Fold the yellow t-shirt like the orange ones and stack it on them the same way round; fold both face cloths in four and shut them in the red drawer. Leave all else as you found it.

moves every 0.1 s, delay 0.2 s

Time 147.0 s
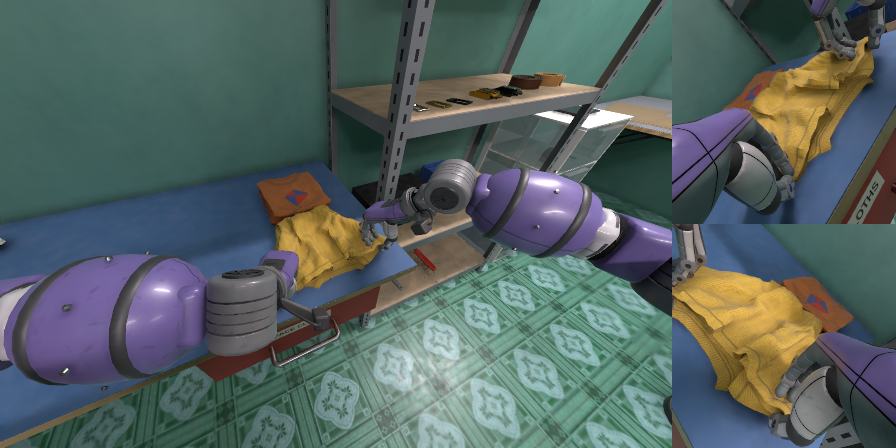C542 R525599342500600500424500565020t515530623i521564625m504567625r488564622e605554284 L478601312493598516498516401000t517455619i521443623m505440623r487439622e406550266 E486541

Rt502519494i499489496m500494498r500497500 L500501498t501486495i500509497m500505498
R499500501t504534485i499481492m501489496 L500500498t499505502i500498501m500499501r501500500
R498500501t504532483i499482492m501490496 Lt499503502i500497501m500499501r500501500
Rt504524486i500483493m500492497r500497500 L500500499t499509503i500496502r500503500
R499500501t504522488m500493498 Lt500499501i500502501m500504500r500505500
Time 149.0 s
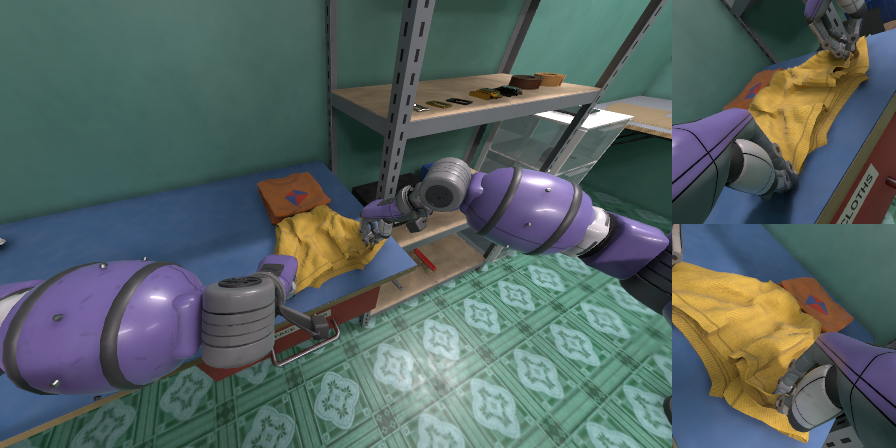C542 R524599343500600500424500565000t516551619i522556625m503552623r488551622e603555285 L478601310493598516498516401000t514451624i522451625m505451626r487453622e406551266 E486541

L500495500t505477488i497513494m500506496r500496500
Ri497474488r500499500 L500492501499500499500t503494497i498506497m500502498r500497500
Rt505526484 L500491503498500499500t502512501i498493500m501492500r500492500
L500491505497500498500t501508501i499498500m500497500r500497500
Rt505527483i498474487m502492496 L501491506496500498500t502512501i499494500m500493500r500493500e500490503
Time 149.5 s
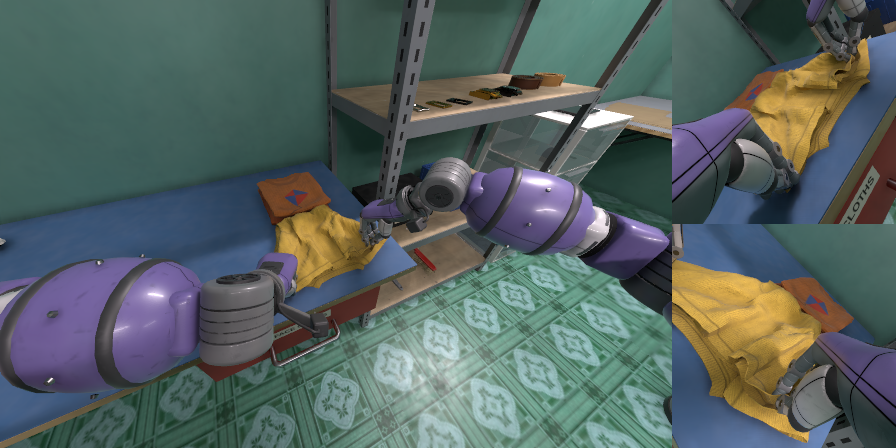C542 R524599343500600500424500565000t515550619i521556626m503551623r488550622e603555285 L478599310493599515498514401000t513453623i522449625m503449625r487448622e405550266 E486541

Ri498473487r500499500 L501493507496500498500t502506501i499497500m500497500r500497500
Rt505527483 L501495507496500499500t501509500i499492500m500492500r500492500
L501497505498500499500t500511500i500488500m500489500r500491500
L500498503499500499500t500513500i500486500m500487500r500487500
Rm500491495
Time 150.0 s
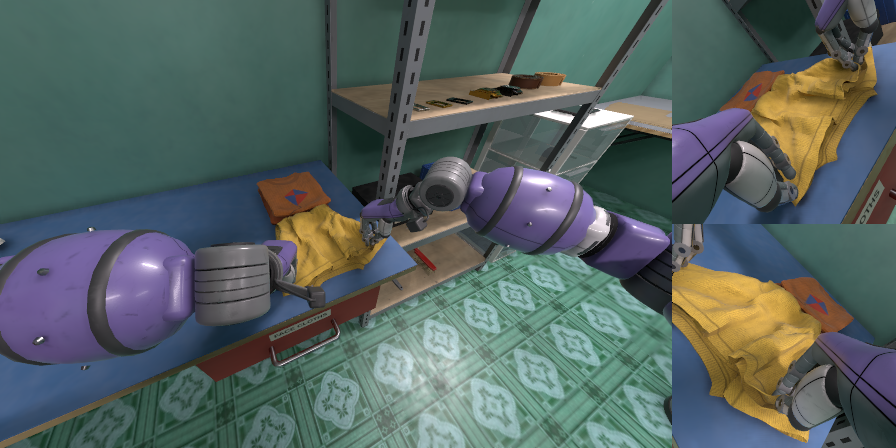C542 R524599343500600500424500565000t516550620i522556626m504551624r488549622e603554285 L478595313496600508498508400010t515465624i521441625m504440625r487440622e405546267 E486541

L500500500t500505500
Rt505528482 Li500499500
Ri497472486
hold
L501503498
